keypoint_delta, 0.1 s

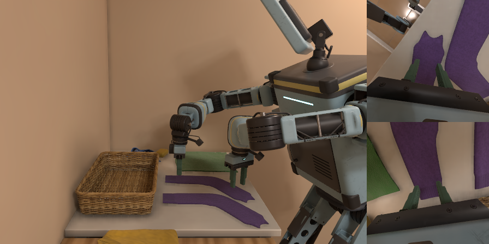R -2 490 1216, 1 100 0, -1 0 -100, 42. L 229 489 1095, 0 100 0, -83 0 -55, 42. Base. Camera 1337, 1 22 97, 100 -3 0

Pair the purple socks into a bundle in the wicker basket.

R501527501498500499498500499 L501526501499500501500500501 B500500500
